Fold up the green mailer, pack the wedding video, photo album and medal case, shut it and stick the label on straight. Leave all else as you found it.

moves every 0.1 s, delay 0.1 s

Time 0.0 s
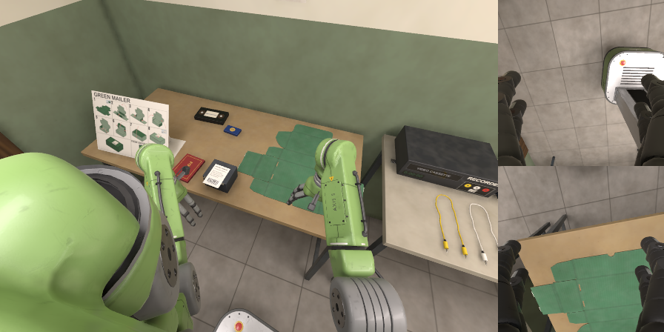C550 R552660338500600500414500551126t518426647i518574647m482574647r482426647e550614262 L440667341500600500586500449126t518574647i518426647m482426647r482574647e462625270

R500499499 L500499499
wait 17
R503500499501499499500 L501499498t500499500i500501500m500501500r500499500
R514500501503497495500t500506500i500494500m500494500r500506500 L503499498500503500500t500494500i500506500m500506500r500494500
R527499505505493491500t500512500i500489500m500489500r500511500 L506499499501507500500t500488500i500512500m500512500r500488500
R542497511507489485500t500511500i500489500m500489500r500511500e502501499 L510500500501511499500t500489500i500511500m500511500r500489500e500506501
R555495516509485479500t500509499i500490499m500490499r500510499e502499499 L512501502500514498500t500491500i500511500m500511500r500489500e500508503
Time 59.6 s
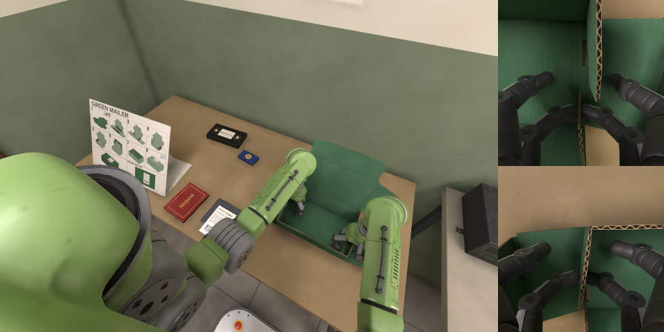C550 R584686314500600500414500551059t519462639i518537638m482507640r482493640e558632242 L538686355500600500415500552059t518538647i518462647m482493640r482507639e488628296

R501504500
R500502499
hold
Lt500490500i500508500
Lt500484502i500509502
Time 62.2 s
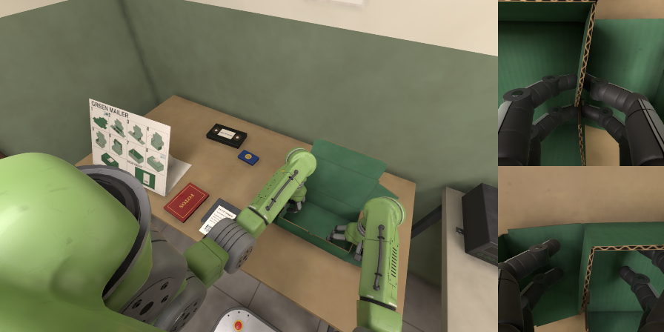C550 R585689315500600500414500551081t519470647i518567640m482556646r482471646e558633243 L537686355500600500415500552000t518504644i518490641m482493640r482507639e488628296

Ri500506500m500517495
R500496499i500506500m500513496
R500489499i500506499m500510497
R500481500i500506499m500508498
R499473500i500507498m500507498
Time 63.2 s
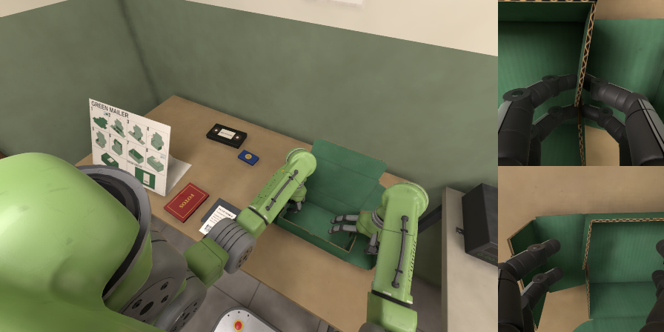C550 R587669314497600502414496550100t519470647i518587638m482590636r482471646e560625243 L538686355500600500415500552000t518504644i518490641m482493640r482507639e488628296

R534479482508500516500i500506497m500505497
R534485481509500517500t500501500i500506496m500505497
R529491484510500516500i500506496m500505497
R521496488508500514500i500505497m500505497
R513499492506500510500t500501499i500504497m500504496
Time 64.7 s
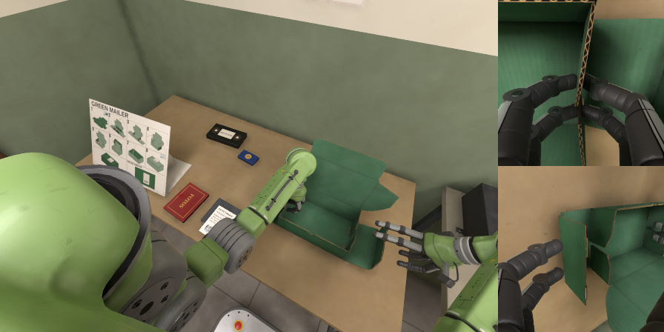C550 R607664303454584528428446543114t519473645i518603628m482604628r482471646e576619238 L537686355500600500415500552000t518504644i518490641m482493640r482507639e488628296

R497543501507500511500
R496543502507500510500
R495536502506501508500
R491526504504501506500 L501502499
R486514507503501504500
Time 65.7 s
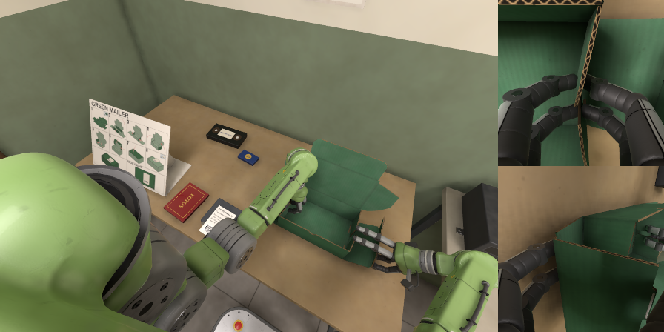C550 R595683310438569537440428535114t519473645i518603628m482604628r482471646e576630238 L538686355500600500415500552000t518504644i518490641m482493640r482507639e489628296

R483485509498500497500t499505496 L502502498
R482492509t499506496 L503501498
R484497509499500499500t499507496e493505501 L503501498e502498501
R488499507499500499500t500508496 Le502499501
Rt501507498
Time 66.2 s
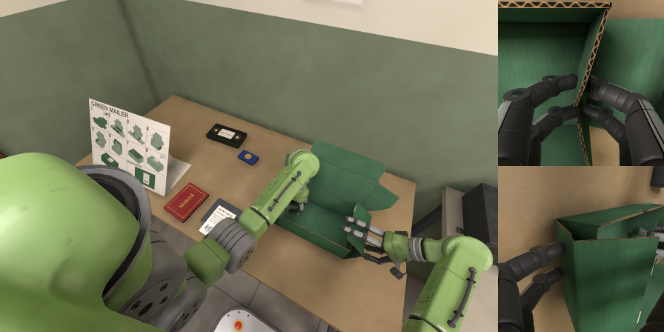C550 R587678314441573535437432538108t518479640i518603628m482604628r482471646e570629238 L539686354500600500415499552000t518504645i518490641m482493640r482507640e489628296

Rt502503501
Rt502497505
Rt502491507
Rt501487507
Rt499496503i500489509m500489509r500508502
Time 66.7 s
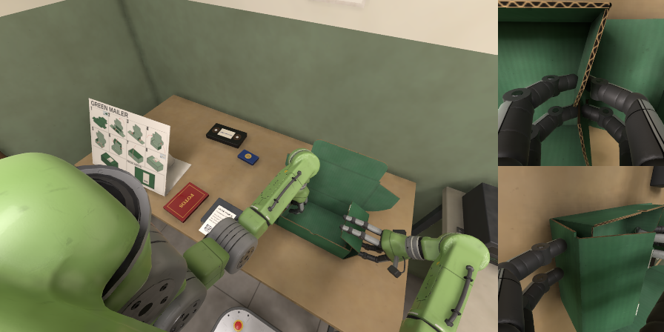C550 R587677315441573535437432538111t520476645i518603628m482604628r482471646e570630238 L539686354500600500415499552000t518504644i518490641m482493640r482507640e489628296

Rt498502500i500484512m500484512r500514498
Rt498475500i500484512m500484512r500501500
Rt499489499i500483510m500483510r500496499
Rt500514497i500482509m500482509r500510500
Rt500526499i500485507m500482508r500515498
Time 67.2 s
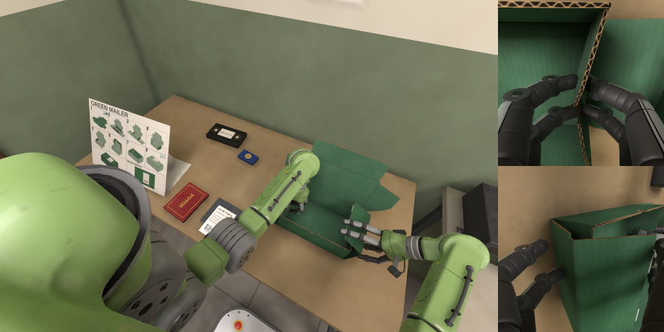C550 R587677315441573535437432538107t518459647i518583643m482583643r482472647e570630238 L539686354500600500415499552000t518504644i518490641m482493640r482507640e489628295

Rt500521499i500481507m500483506
Rt500522496i500481507m500481507
Rt500525491i500488503m500486503r500508498
Rt500525488i500496500m500493501r500505499
Rt500524487m500500499
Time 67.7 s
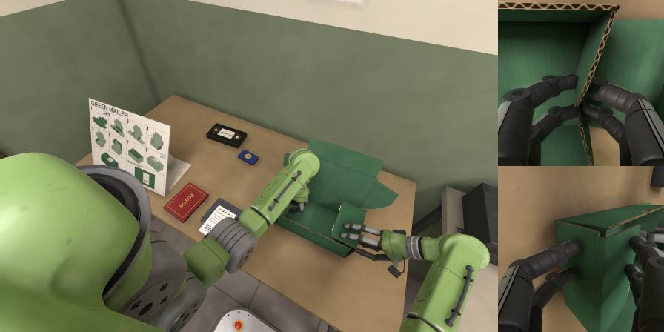C550 R587677315441573535437432538048t518497642i518561651m482560651r482487645e570630238 L539686354500600500415499552000t518504645i518490641m482493640r482507640e489628296

Rt500520489i500498499m500502498
Rt500511497i500497499
Rt501494508i500496499m500496499
Rt501478515i500494500m500493500
R497500501500500499500t500475513i500494500m500492500
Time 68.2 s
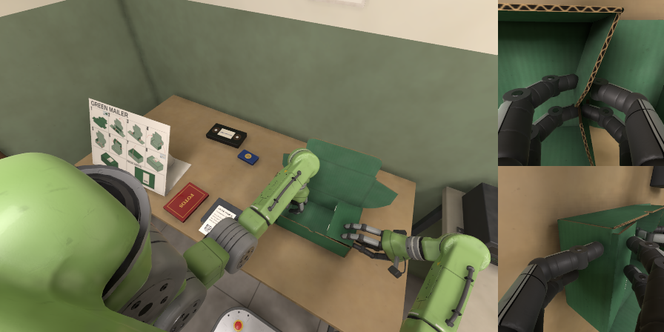C550 R587677315441573535437432537030t519512638i518557649m482559649r482489645e570630238 L539686354500600500415499552000t518504645i518490641m482493640r482507640e489628296

R496501501t499478508i500494500m500492500
R497501501499500498500t498485501i500494500m500493500
R498500500498500497500t498495497i500494499m500493499
R499500500498500497500t499509493i500495499m500494499r500501500
R499501499498500497500t501515494i500495499m500494499r500503500
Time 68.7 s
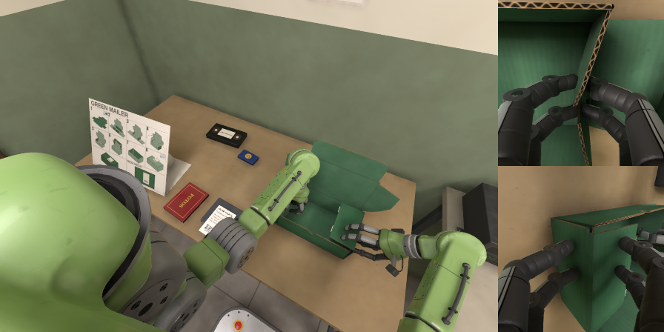C550 R586678315444576533435435539047t517486646i518549649m482548648r482489645e569630238 L539686354500600500415499552000t518504645i518490641m482493640r482507640e489628295

R499501499498500496500t501512497i500495499m500493499
R499500500498500496500t502516496i500495498m500493498r500504499
R499500500498500496500t502515497m500493499
R498500500498500496500t502514496i500497499m500493498
R498501500497500496500t501509497i500496499m500493498
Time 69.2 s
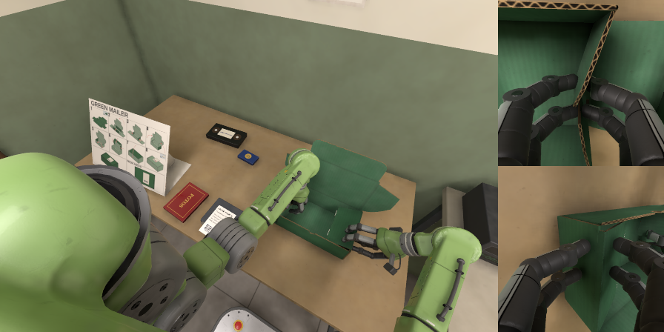C550 R587678315449581530430441541022t520504642i518543647m482541647r482493644e568630238 L539686354499600500415499552000t518504645i518490641m482493640r482507640e489628296

R498501501497501495500t499503499i500495500m500493499
R498501501497501494500
R497501501496500493500
R497503501495500492500
R497505501495501492500
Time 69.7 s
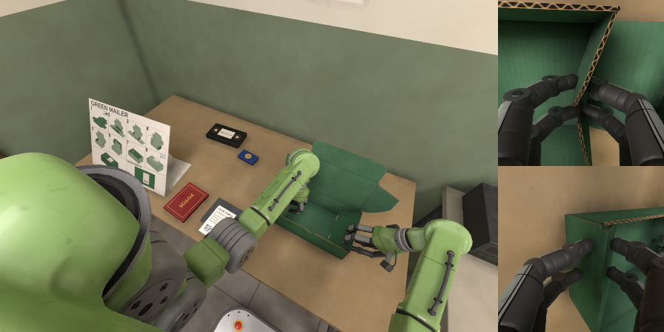C550 R587679315458588524424452544017t520505643i518539647m482537646r482494644e566630238 L539686354499600500415499552000t518504645i518490641m482493640r482507640e489628296

R497508501496501493500
R497510501496501493500
R497511501496501493500
R497511501496500493500
R497511500496500493500
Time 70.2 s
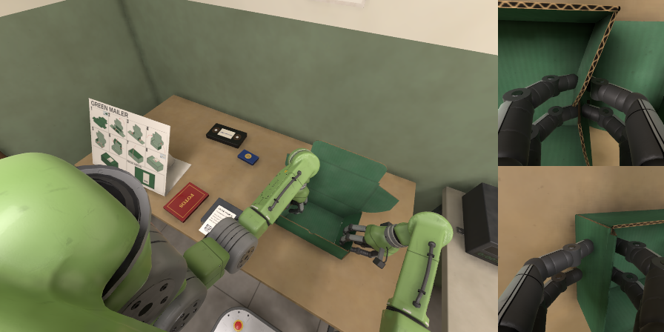C550 R587683315471594518419466547016t519507642i518539647m482537645r482494644e564630239 L539686354499600500415499552000t518504645i518490641m482493640r482507640e489628296

R497512499496501493500
R497513499496501495500i500502500m500505502
R497515499497501497500i500502500
R498514499m500503502
Ri500496500m500499501
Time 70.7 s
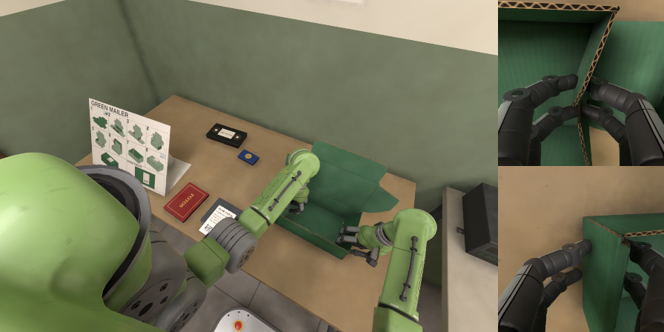C550 R587688315478597512417475549024t519506642i518546646m482545647r482494644e562631240 L539686354499600500415499552000t518504645i518490641m482493640r482507640e489628296

R498504499500500499500i500490500m500493500
Ri500485500m500489499
hold
hold
Ri500497500m500498499
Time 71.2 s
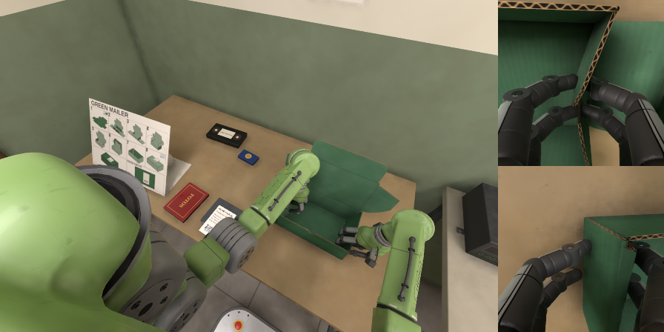C550 R587688315479597512416476549021t519505643i518543647m482542647r482494644e562632240 L539686354499600500415499552000t518504645i518490641m482493640r482507640e489628296

Ri500486500m500487499
Ri500486500m500486500
hold
Ri500489500m500489500
Rt500504498i500491499m500491499
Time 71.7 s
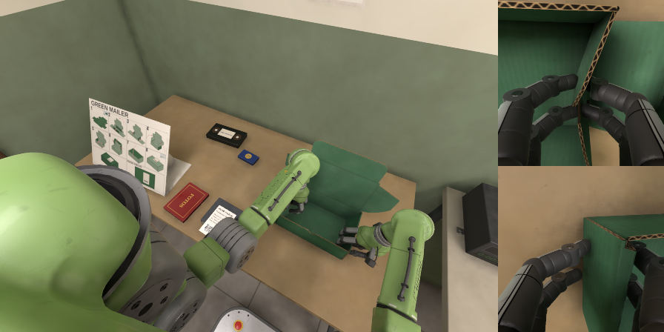C550 R587688315479597512416476549019t519505643i518540648m482539648r482494644e562632240 L540686354500600500415499552000t518504645i518490641m482493640r482507640e489628296

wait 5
Lt500514501i500492499m500489501r500511501
Lt500516500i500493498m500491500r500509500
Lt500513498i500493498m500492499r500509499
Lt500519500i500490500m500488501r500512501
Lt500516501i500488501m500487502r500513502
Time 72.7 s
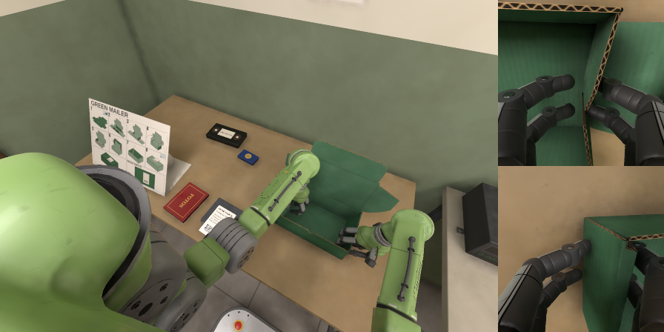C550 R587689315479597513416476549019t519505642i518540647m482539648r482494644e562632240 L540686354500600500415500552017t518518644i518485639m482485640r482515640e489628296

Lt500511502i500484504m500483504r500516504
Lt500503502i500491504m500491504r500509504
Li500496503r500504503
Li500499503m500498503r500502503
Li500498503
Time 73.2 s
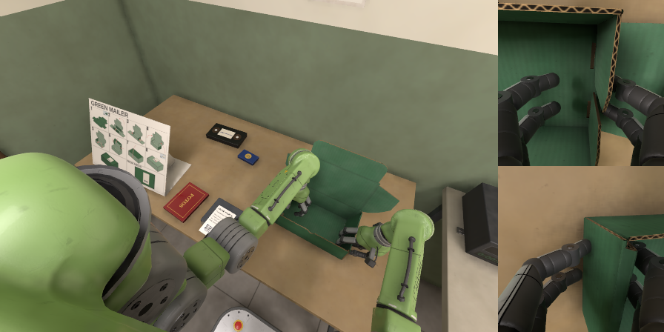C550 R587689315479597513416476549018t519505642i518540647m482538648r482494644e562632240 L540686354500600500415500552047t518533646i518469643m482468644r482532644e489628296

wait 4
L499499499
hold
L499499499
hold
hold
L499492499t500509496i500492496m500492496r500508496
L499483499t500506493i500494493m500494493r500505493
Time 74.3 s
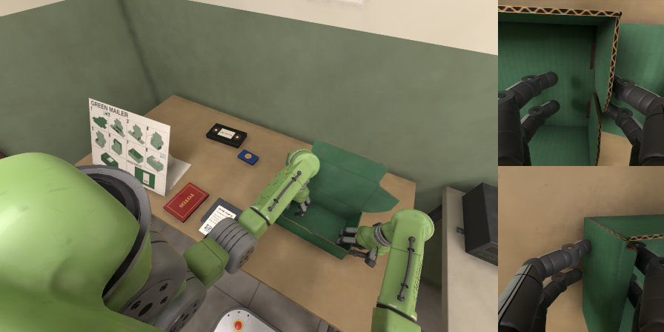C550 R587689315479597512416476549018t519505642i518539647m482538648r482494644e562632240 L540686354500600500415500552049t518532647i518467646m482467646r482533646e489628296

L500474500i500496493m500496493r500504493
L501469499t500498493i500501493m500501493r500499493
L505468498i500503493m500504493r500497493
L510472496499500499500t500498496i500504493m500504493r500496493
L519482492499500498500t500498498i500505495m500504495r500496495
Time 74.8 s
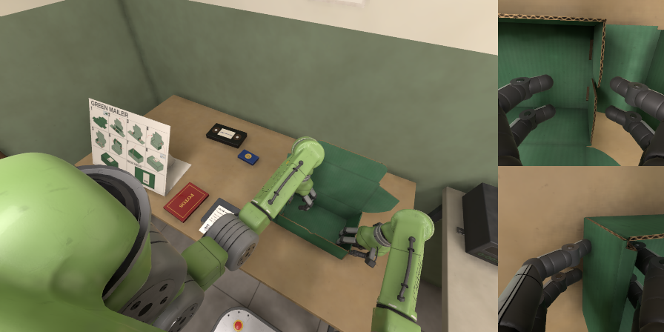C550 R587689315479597512416476549018t519505642i518539647m482538648r482494644e562632240 L541672353500600500415500552056t518536637i518464636m482465636r482535636e490622296

L528491489499500497500t500498497i500505497m500504497r500495497
L537496486499501496500t500497496i500505499m500505499r500495499
L542498485499501496500t500497496
L544498484498501495500t500496498i500505500m500505500r500495500
L544498483498501495500t500496499i500505500m500505500r500495500
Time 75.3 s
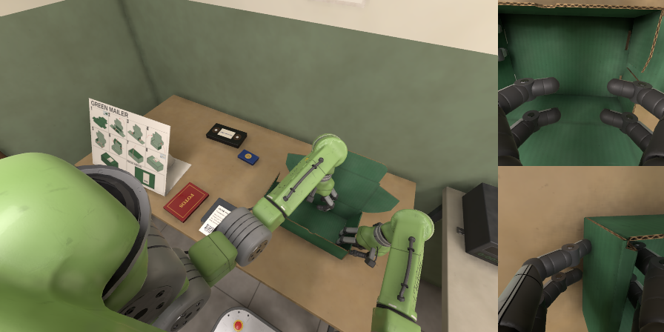C550 R587689315479597512416476549018t519505642i518539647m482538648r482494644e562632240 L557667347505600499415505553045t518533631i518471631m482471631r482529631e498618297

L539499484499500495500i500505500m500505500r500495500
L534500485499500495500t500495500i500505500m500505500r500495500
L530501486498501495500t500495500i500505500m500505500r500495500
L528502487498501495500t500495500i500505500m500505500r500495500
L527503487498500494500t500496500i500505500m500505500r500495500
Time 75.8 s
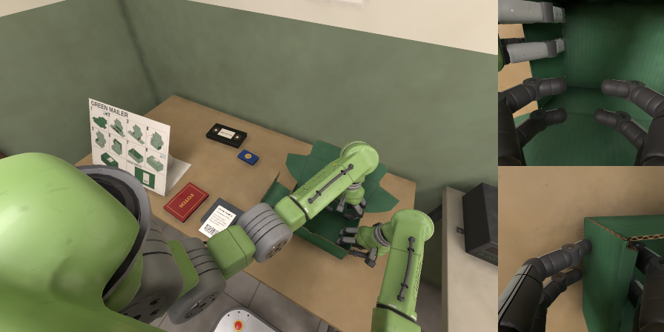C550 R587689315479597513416476549018t519505642i518539647m482538648r482494644e562632240 L579667339513599495417514554031t518526631i518479631m482478631r482521631e508614297

L526504486498500494500t500496500i500505500m500505500r500495500
L525504487498500494500t500496500i500505500m500505500r500495500
L525504487498500495500t500496500i500505500m500505500r500495500
L523503488498500496500t500495500i500505500m500505500r500495500
L518503490498500496500t500495500i500505500m500505500r500495500
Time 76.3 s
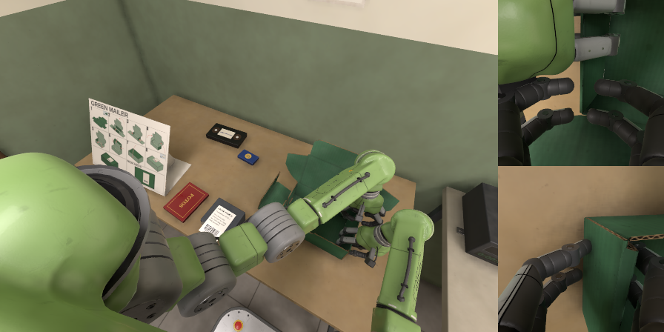C550 R587689315479597513416476549018t519505642i518539647m482538648r482494644e562632240 L594669331522597491419524553017t518519631i518486631m482486631r482514631e514613297

L510506494499500497500t500495500i500505500m500505500r500495500
L502510498t500495500i500505500m500505500r500495500
L499510500t500495500i500505500m500505500r500495500
L498509501t500495500i500504500m500504500r500496500
L498508500t500496500
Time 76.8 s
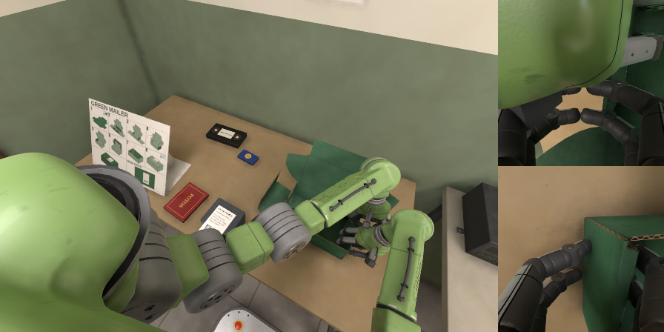C550 R587689315479597513416476549018t519505642i518539647m482538648r482494644e562632240 L599673329526596489420527553002t518511630i518493631m482493631r482507631e516613297

L498510499t500496501m500503499
Lt500497501
Lt500498499i500507496m500508495r500493496
Lt500492494i500518487m500519487r500483488
Lt500486490i500526478m500527478r500475479
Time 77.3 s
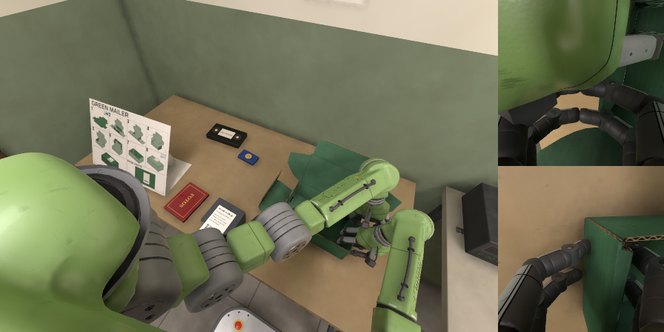C550 R587689315479597513416476549018t519505643i518539647m482537648r482494644e562632241 L600674329526596490420527553000t518506629i518494632m482493632r482505631e517613297

Lt500485489i500528476m500528476r500473477
Ri500491499m500491499 Li500527478
Ri500488500m500488500
Li500526479
Ri500490500
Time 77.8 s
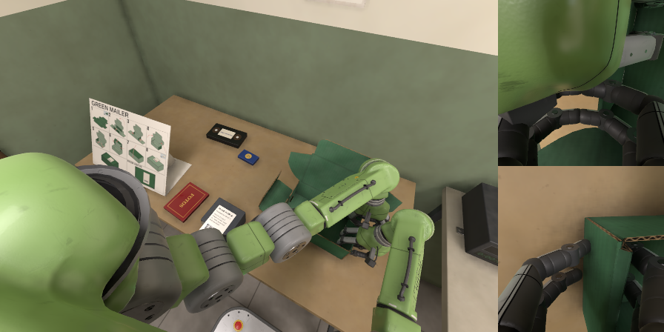C550 R587689315479597513416476549016t519504643i518536648m482535648r482494644e562632241 L600674329526596490419527553000t518505629i518496630m482495630r482505630e517613297

Rm500491499
Ri500493500m500492499
hold
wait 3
L498512499
L498516499
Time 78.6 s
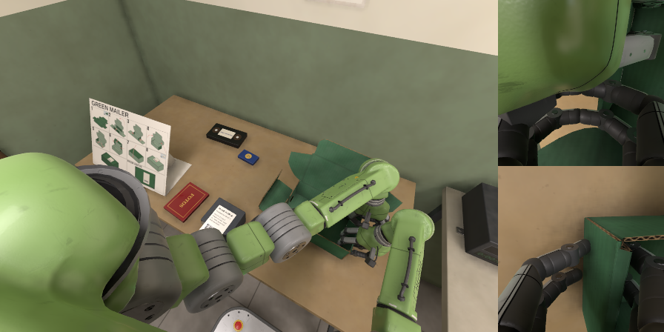C550 R587688315479597513416476549015t519504643i518535648m482534649r482494644e562632241 L600674330526596490419527553000t518505629i518496630m482495630r482504630e517613297

L497519499r500474478
L497522500m500527477
Ri500494500m500493499 L497522500
Rt500504498i500493500 L496522500
Rt500501499m500493500
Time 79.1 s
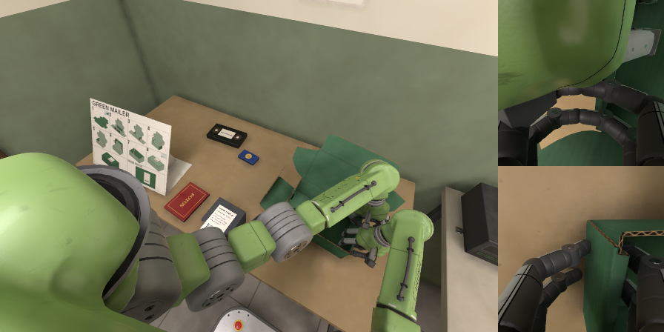C550 R588689316480597513416476549008t519505643i518529648m482527648r482494644e563632242 L601675330526596491419527553000t518505628i518496629m482494630r482504630e518613299

Rt499499499m500494499
Rt499498499i500495499m500494499
Rt500501500i500508500m500510500
Ri500512500m500513500
Rt501502500i500513500m500513500
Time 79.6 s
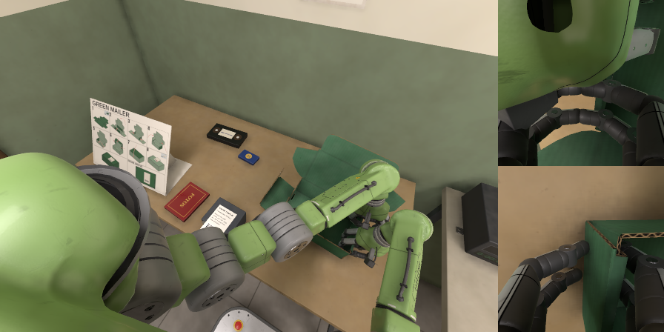C550 R587689316480597513416476549010t518503643i518529649m482527648r482494644e563632241 L601675330526596491419526553000t518505628i518496629m482494630r482504630e518613298

Ri500504500m500505500
Ri500498500m500499500
hold
Ri500494500
Ri500492500
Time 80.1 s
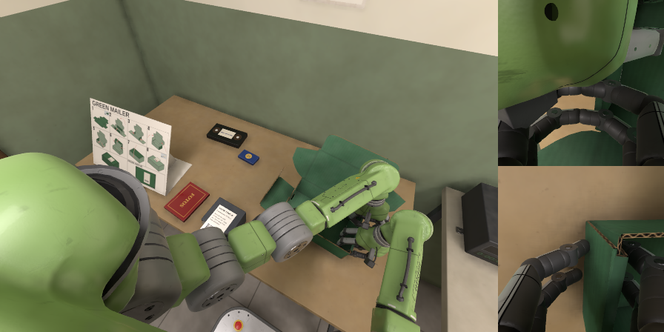C550 R587689316479597513416476549016t519503643i518535649m482534648r482494644e563632241 L601675330526596491419526553000t518505628i518496629m482494630r482504630e518613298

Ri500492500
Ri500493500
Ri500497500
Ri500501500
Ri500505499
Ri500492498m500491499
Ri500484496m500488499
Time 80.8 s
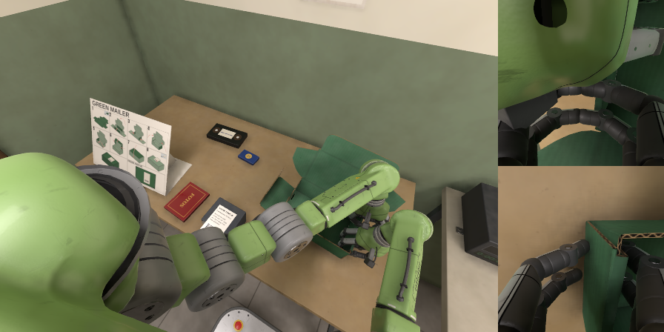C550 R587689316479597513416476549012t519503643i518531649m482533648r482494644e563632241 L601675330526596491419526553000t518505628i518496629m482495630r482504630e518613298

Ri500484496m500484496
Ri500484496m500484496
Ri500484496m500484496
Ri500484495m500485495
Ri500484495m500485495
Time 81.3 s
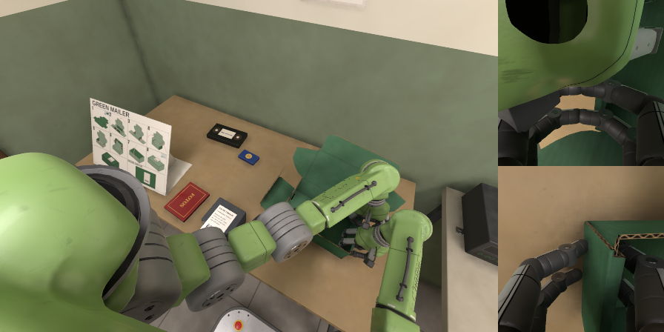C550 R587689316479597513416476549005t519501644i518523647m482521647r482494644e563632241 L601675330526596491419527553000t518505628i518496629m482495630r482504630e518613298

Ri500485495m500485495
hold
hold
L496517499
L497514499
